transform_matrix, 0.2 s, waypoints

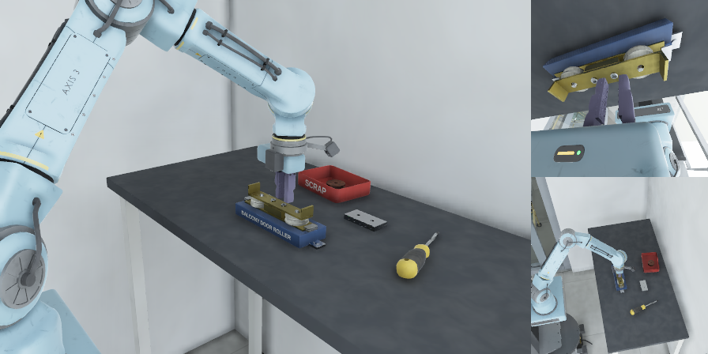R 585 55 74, 0 1 -100, -9 -100 -1, 17. Base. Camera 9 -577 412, 60 73 -33, 77 -63 1
matrix: 0.996 -0.091 -0.004 0.585 -0.091 -0.996 0.007 0.055 -0.005 -0.007 -1.000 0.074; gripper: 0.017
base: 0.000 0.000 0.000

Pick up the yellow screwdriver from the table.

matrix: 0.999 -0.028 0.027 0.588 -0.031 -0.993 0.117 0.031 0.023 -0.118 -0.993 0.105; gripper: 0.046
